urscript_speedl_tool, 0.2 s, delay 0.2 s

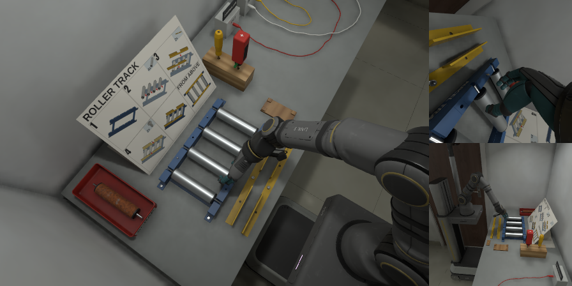R 42 728 183, -34 92 22, -57 -1 -82, 46, tips 13 10 104, 20 68 105, 6 69 105. Base. Camera 813, 0 94 35, 100 0 0

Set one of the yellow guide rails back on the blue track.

speedl(in_tool([0.040, -0.055, -0.030, -0.02, 0.26, 0.64]), a=5)
rq_move(162)
set_thumb([0.000, 0.028, 0.000])
set_index([-0.005, -0.030, 0.000])
set_middle([0.000, -0.033, 0.000])
set_base([0.000, 0.000, 0.00])
